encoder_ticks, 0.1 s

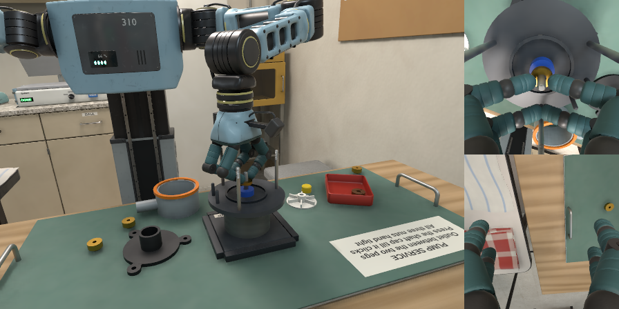R joints 111 54 -102 103 -77 93 138, 471 -234 243, 0 0 -100, 0 100 0, 112, tips 19 -66 131, 19 66 131, -19 66 131, -19 -66 131. L joints 92 51 -104 100 -91 78 -5, 486 231 99, 0 0 -100, 60 -80 0, 10, tips 19 13 109, 19 -13 109, -19 -6 108, -19 6 108. Torso joints 744. Base. Camera 966 146 322, -93 15 -33, 17 98 -4
3314,2660,889,3217,1175,3102,3618,112,19,-66,131,19,66,131,-19,66,131,-19,-66,131,3099,2634,868,3181,1015,2933,1988,10,19,13,109,19,-13,109,-19,-6,108,-19,6,108,744,0,0,2048

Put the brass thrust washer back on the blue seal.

3314,2660,889,3217,1175,3102,3618,112,19,-66,131,19,66,131,-19,66,131,-19,-66,131,3087,2631,864,3177,1006,2920,1988,0,19,10,107,19,-5,103,-19,-2,105,-19,1,105,744,0,0,2048
